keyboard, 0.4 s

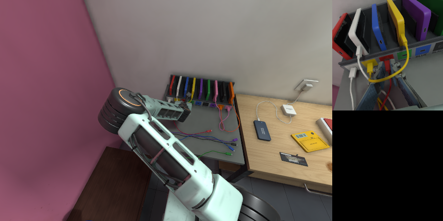R 119 651 626, 16 58 80, 98 0 -20, 15. Base. Camera 696, 0 76 65, 100 0 0

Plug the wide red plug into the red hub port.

> d4 r2 w17 i1 x15
